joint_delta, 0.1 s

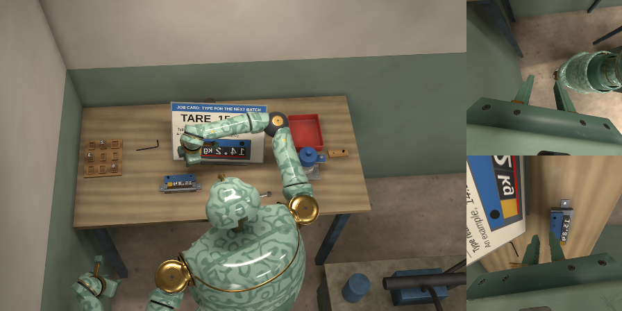R joints 121 18 -93 96 -110 99 148, 520 -12 126, 13 11 -99, -98 19 -11, 20. L joints 119 134 -97 139 -106 100 -74, 259 419 45, 26 -35 -90, -75 -66 3, 41. Torso joints 209. Base. Camera -379 330 1841, 42 -26 -87, -48 -88 2

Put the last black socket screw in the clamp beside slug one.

R521619521614494475453500 L500500501501499500501500 B500500500
